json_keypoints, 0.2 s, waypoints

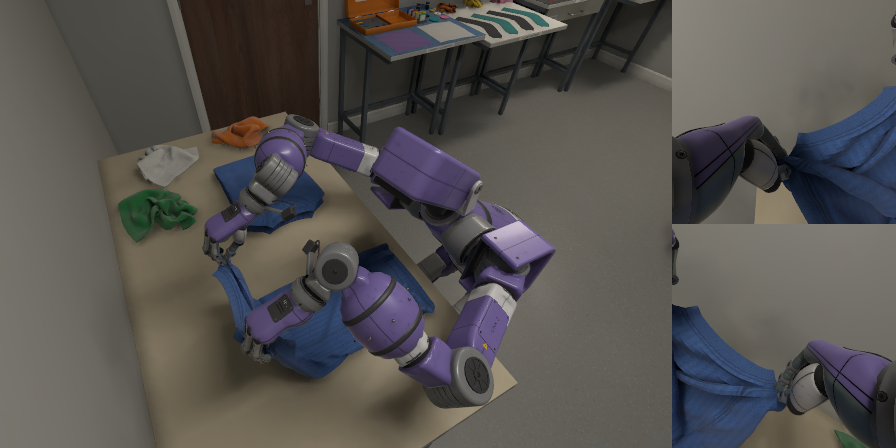R 644 -110 1022, 21 0 -98, 98 0 21, 0, tips 15 47 121, 23 55 125, 5 54 124, -12 50 122. L 645 118 1023, 21 0 -98, -98 0 -21, 0, tips 15 -46 120, 19 -59 126, 4 -58 125, -12 -51 122. Base. Camera 698 463 1697, -34 -59 -73, -87 49 2
{"right": {"points": [619.0, -110.1, 1139.4, 634.4, -110.4, 1020.0, 654.0, -110.4, 1024.2], "thumb": [15.4, 47.1, 120.8], "index": [22.5, 54.7, 125.2], "middle": [4.5, 54.3, 124.0], "ring": [-12.4, 49.6, 121.5]}, "left": {"points": [620.0, 118.5, 1140.4, 635.6, 118.2, 1021.0, 655.1, 118.2, 1025.3], "thumb": [15.2, -46.4, 120.5], "index": [19.2, -58.7, 126.0], "middle": [3.7, -57.7, 124.9], "ring": [-12.2, -51.2, 121.7]}, "base": [0.0, 0.0, 0.000]}

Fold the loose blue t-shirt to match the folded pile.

{"right": {"points": [619.1, -110.5, 1139.2, 634.6, -110.7, 1019.8, 654.2, -110.7, 1024.0], "thumb": [20.0, 73.6, 105.1], "index": [19.1, 33.3, 114.6], "middle": [5.0, 45.0, 119.7]}, "left": {"points": [619.9, 118.1, 1140.6, 635.4, 117.9, 1021.2, 655.2, 117.9, 1025.5], "thumb": [20.0, -71.8, 106.2], "index": [19.6, -34.7, 115.0], "middle": [4.6, -47.0, 119.5], "ring": [-12.2, -51.8, 121.7]}, "base": [-11.1, -0.2, 0.000]}
